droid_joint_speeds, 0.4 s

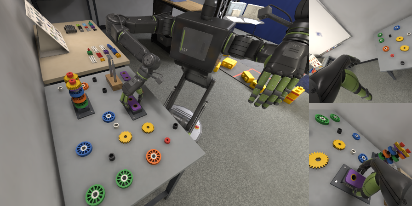R joints 96 27 -104 108 -124 88 -72, 502 -97 45, 0 0 -100, 92 -40 0, 49, tips 14 10 124, 24 73 126, 7 74 126, -10 41 57, -22 39 54. L joints 117 71 -75 112 89 -97 40, 418 328 308, 0 0 -100, -100 0 0, 96, tips 15 12 123, 21 -106 124, 4 -106 125, -13 -107 122, -28 -104 102. Torso joints 338. Base. Camera 874 250 565, -60 -36 -71, -57 82 7

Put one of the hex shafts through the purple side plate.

[0.02, 0.00, 0.02, 0.01, 0.03, 0.02, -0.01, 0.44, 0.003, 0.017, 0.000, -0.003, -0.003, 0.000, -0.002, -0.002, -0.002, 0.000, -0.002, 0.014, 0.002, 0.000, 0.005, 0.00, 0.00, 0.00, 0.00, 0.00, 0.00, 0.00, 0.00, 0.000, 0.000, 0.000, 0.000, 0.000, 0.000, 0.000, 0.000, 0.000, 0.000, 0.000, 0.000, 0.000, 0.000, 0.000, 0.000, 0.000, 0.000, 0.000]
